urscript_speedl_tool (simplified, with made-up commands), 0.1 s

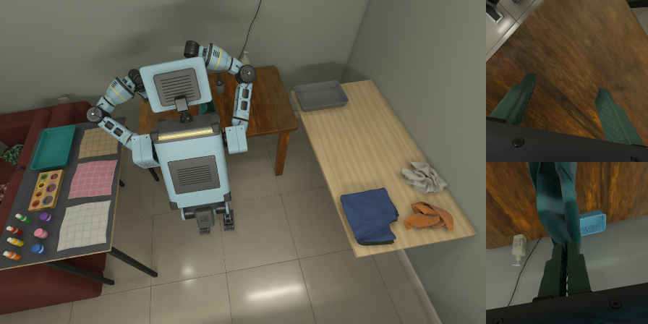R -304 930 1280, -9 86 50, -99 0 -16, 4. L -644 1134 1209, 0 100 0, -71 0 71, 68. Base. Camera 2207, -3 83 55, 100 4 0

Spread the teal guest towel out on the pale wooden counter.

right: speedl(in_tool([0.000, 0.000, 0.000, 0.00, 0.00, 0.00]), a=5)
right: rq_move(255)
left: speedl(in_tool([0.000, 0.000, 0.000, 0.00, 0.00, 0.00]), a=5)
left: rq_move(98)
set_base([0.000, 0.000, 0.00])
